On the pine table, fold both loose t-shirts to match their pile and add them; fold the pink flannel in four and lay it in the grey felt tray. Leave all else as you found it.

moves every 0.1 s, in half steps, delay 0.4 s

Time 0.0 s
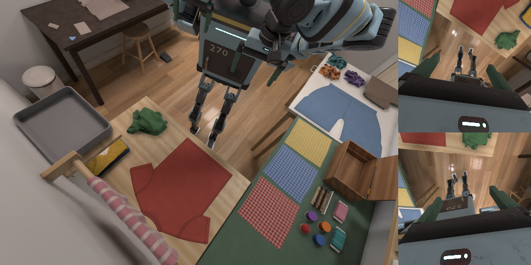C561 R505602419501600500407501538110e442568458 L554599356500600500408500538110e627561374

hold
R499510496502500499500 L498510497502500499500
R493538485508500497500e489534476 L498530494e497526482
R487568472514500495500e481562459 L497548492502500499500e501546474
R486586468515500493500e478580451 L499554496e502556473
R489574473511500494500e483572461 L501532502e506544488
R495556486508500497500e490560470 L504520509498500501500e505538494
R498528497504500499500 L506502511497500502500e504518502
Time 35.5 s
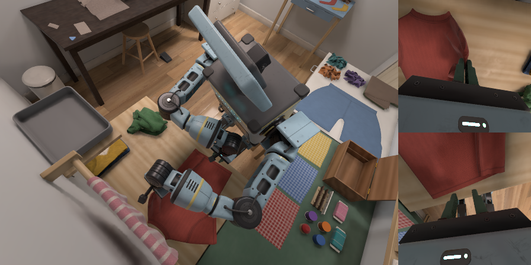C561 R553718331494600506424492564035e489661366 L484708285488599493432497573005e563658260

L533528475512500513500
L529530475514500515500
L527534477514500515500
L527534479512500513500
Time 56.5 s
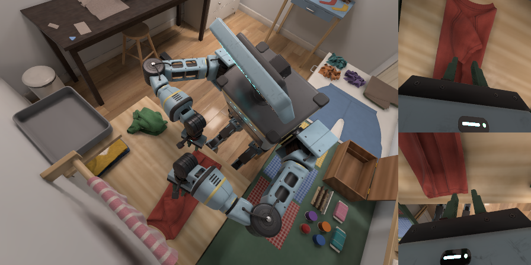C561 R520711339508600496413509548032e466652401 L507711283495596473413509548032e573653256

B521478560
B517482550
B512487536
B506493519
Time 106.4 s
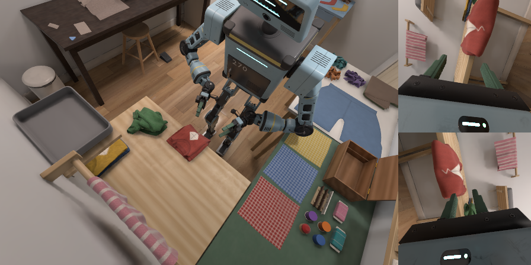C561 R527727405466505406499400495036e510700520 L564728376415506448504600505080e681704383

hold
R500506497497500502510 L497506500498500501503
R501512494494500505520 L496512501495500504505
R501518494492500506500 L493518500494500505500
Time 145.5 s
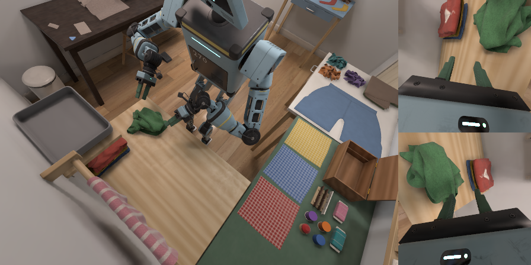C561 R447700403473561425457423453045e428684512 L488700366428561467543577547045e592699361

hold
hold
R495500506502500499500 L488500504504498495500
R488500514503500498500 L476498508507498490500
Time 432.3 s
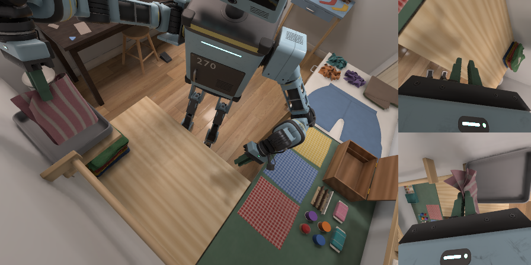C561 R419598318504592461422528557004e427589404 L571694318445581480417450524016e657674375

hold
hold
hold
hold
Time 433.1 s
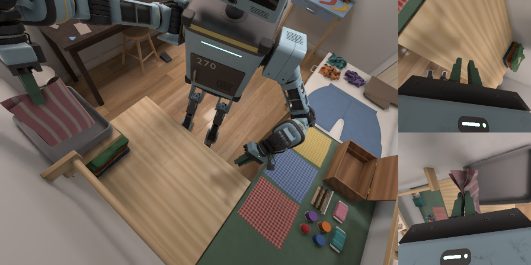C561 R417598316505591460426531560004e428589403 L571694318445581480417450524016e657674375

hold
hold
hold
hold
hold
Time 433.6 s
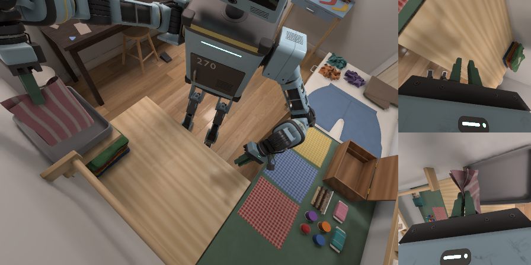C561 R417598316505591460426531560004e428589403 L571694318445581480417450524016e657674375

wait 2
R500508500
R500520500499500498500
R498530501
R498534504498500497500e475520517
R498536504498500497500e476520521
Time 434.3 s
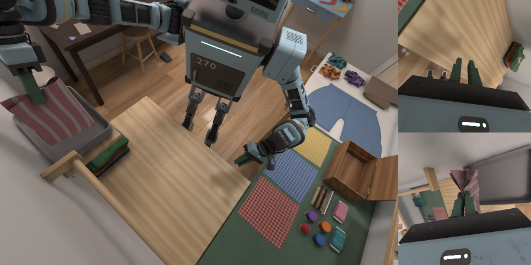C561 R417599316505591460426531560004e428589403 L571694318445581480417450524016e657674375

R498538504498500497500
R500534503496500495500
R497536502498500494500
R490528507495500494500
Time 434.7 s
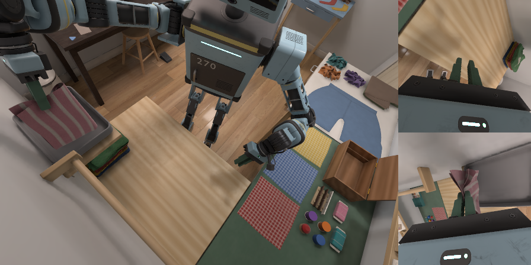C561 R417606317507591459427533560004e423594406 L571694318445581480417450524016e657674375

R485524514493500490500
R476520521490500487500
R471518525488500487500
R469520526489500488500
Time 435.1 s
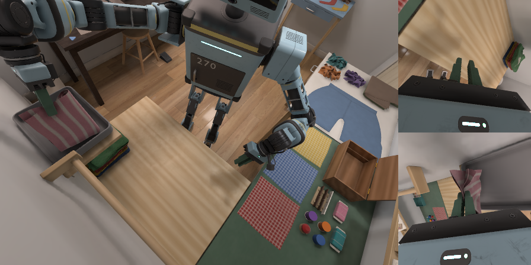C561 R416613318510589456428537559004e418599410 L571694318445581480417450524016e657674375

R471520525490500487500
R474522522490500487500
R476522521492500489500
R477524520493500490500
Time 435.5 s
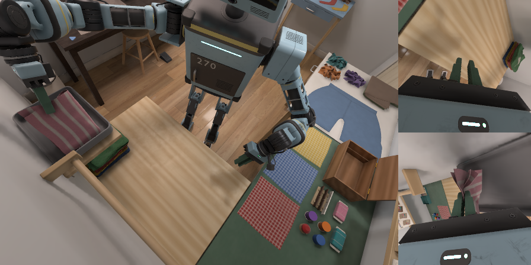C561 R410618323518584449432548556004e412606418 L571694318445581480417450524016e657674375

R479524519493500490500
R478524517494500492500
R478524517494500492500
R481526515492500493500
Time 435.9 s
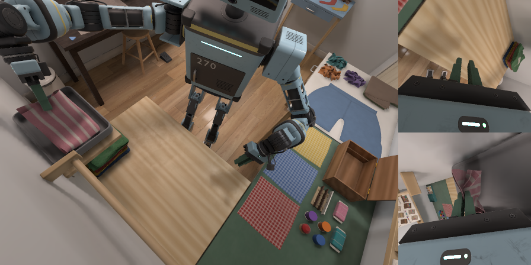C561 R405622327524579444436557553004e409611426 L571694318445581480417450524016e657674375

R482528516494500495500
R484528515495498494500e494510525
R484530515495500494500
R484530512495500494500
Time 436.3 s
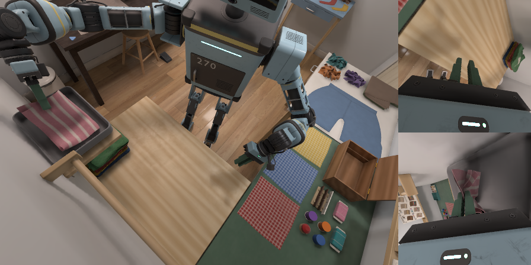C561 R400628331529575440440563550004e406616431 L571694318445581480417450524016e657674375

R486532511496500495500
R487534510496500495500
R490532507496500495500
R492528506498500497500
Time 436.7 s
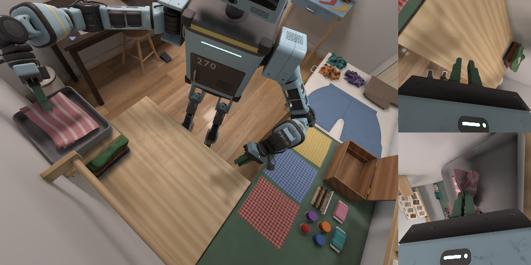C561 R397634334532571438442567547004e405619436 L571694318445581480417450524016e657674375

R494526505499500498500
R495524504499500498500
R497520502499500498500
hold
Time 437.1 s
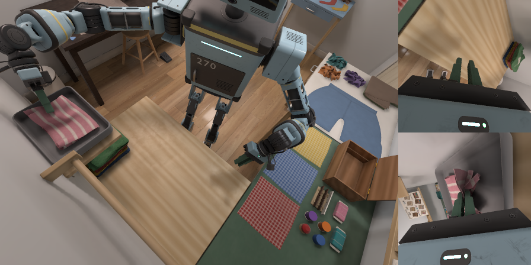C561 R394641335535569436444570545004e405622439 L571694318445581480417450524016e657674375

R500504500
hold
hold
hold
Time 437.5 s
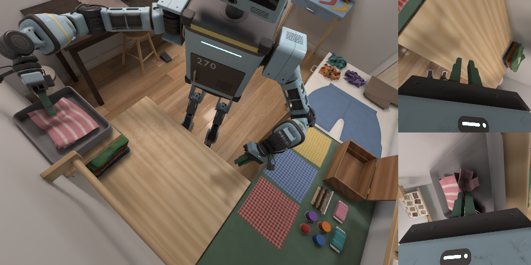C561 R393645336535568436445571545004e405623440 L571694318445581480417450524016e657674375

R498500504
R495502506
R493502508
R494502505500500500510
R497500502500500500505
R502498499500500500503
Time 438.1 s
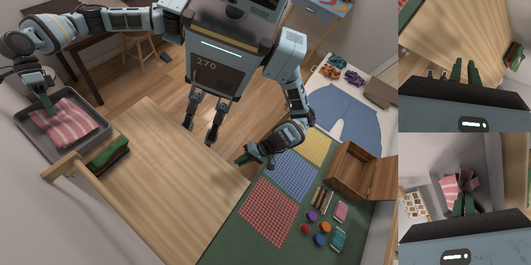C561 R393645337535568436445570545004e404624441 L571694318445581480417450524016e657674375

R505494496
R505492496500500500508
R505494496
R503496498
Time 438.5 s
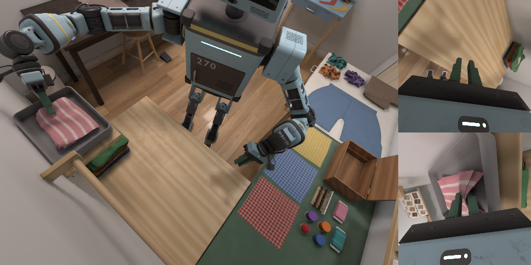C561 R392645337535568436445570545015e404624441 L571694318445581480417450524016e657674375

hold
hold
R498496504
R494490509
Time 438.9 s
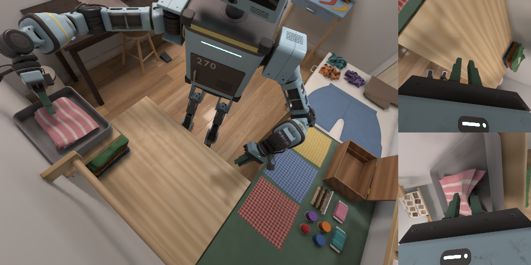C561 R393644337535568436445570545023e404623441 L571694318445581480417450524016e657674375

R492484516
R489478521
R487474522
R488470524
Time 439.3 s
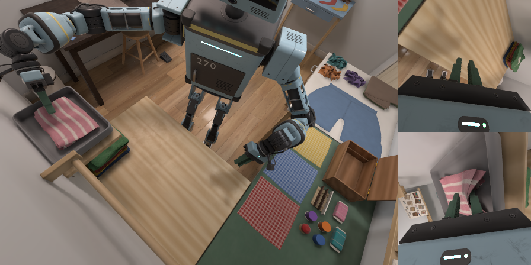C561 R393643337535568436445570545023e404623441 L571694318445581480417450524016e657674375

R492466526
R495460526502500503500
R499454528505500506500
R500448530506500508500
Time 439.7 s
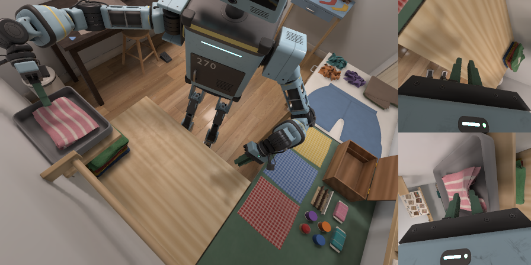C561 R390638342535568436445571545023e404621444 L571694318445581480417450524016e657674375

R501448532506500508500
R502452529506500508500
R501460524508500507500e501476504
R502468519506500505500
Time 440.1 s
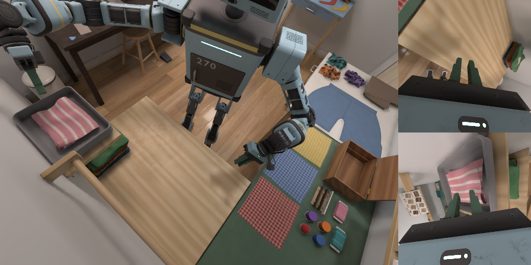C561 R389628348532571438443567547023e404618447 L571694318445581480417450524016e657674375

R500482510
hold
hold
hold
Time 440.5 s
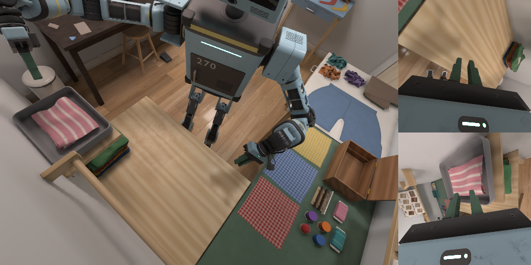C561 R390619354528576441439562550023e404613448 L571694318445581480417450524016e657674375

R505500514500500500511 L500500500500500500512
R510502530501500502522 L500500500500500500524
R511502544
R513502553502500503516 L500500500500500500517
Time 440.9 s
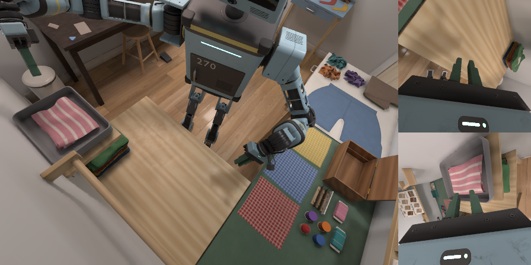C561 R390618354528576441439562550023e404613448 L571694318445581480417450524016e657674375

R515502559 L500500500
R518504564502498503510 L500500500500500500512
R519506568504498502500
R520504573504500502511 L500500500500500500511
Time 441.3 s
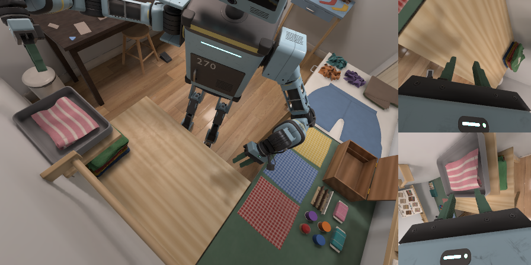C561 R392619362527577442438560551056e403614456 L571694318445581480417450524051e657674375

R519504574502500503500
R519504571502500503510 L500500500500500500512
R518504569504500502500
R517504565504498502511 L500500500500500500511
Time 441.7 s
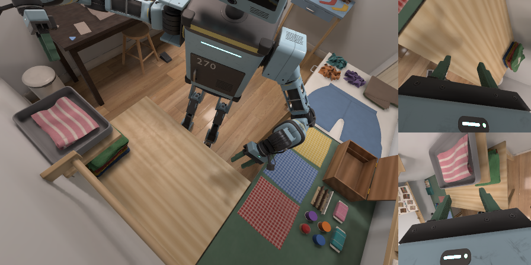C561 R396619377525579443437558552077e405615471 L571694318445581480417450524074e657674375

R516504558504498502500
R514502552502500503511 L500500500500500500512
R512502542
R509502531501500502500
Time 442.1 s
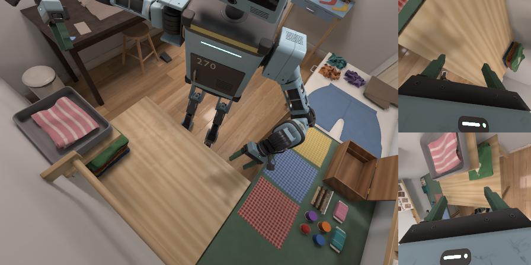C561 R399620392523580445435555553098e409615485 L571694318445581480417450524098e657674375

R505502516e504508509
hold
R499500498
hold
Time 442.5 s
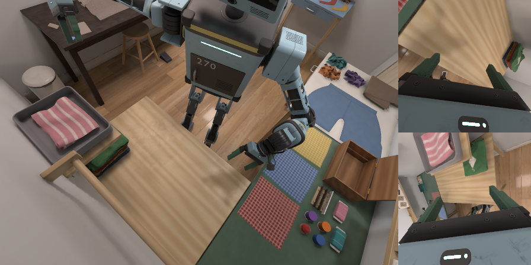C561 R402621402522581446434553554109e414615494 L571694318445581480417450524110e657674375

hold
hold
hold
R500500500
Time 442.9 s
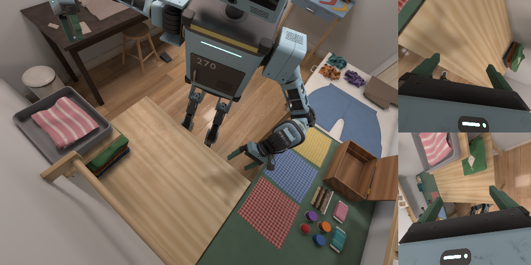C561 R402621402522581446434553554109e413616494 L571694318445581480417450524110e657674375

hold
hold
hold
hold
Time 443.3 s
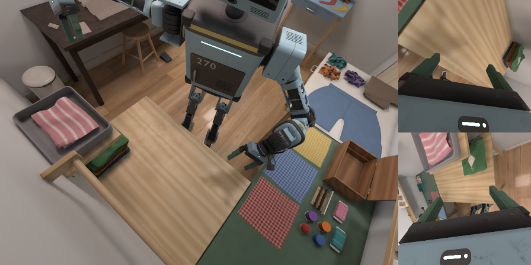C561 R402621402522581446434553554109e413616494 L571694318445581480417450524110e657674375

hold
hold
hold
hold
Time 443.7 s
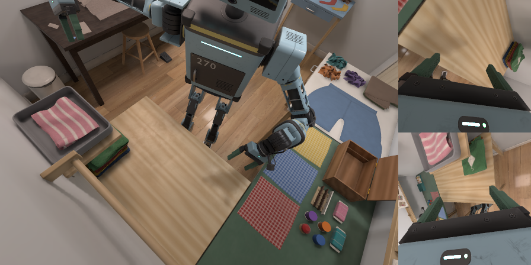C561 R402621402522581446434553554109e413616494 L571694318445581480417450524110e657674375

done
